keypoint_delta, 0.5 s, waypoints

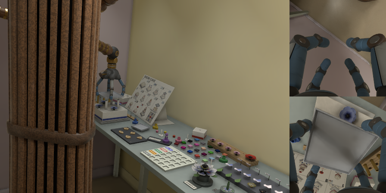R -187 536 2018, 0 100 0, -21 0 98, 146, tips 0 -85 179, 82 -1 179, 0 81 180, -84 -2 180. L -676 387 1924, 0 100 0, 49 0 -87, 60, tips 0 40 179, 40 0 179, 0 -40 179, -39 0 179. Base. Camera 709, 3 25 97, 99 -10 0

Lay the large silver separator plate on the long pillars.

R499507501498501515502501486t500512500i482498500m500484500r518500500 L500500500502500496498500504t500500500i500500500m500499500r499500500 B500500500
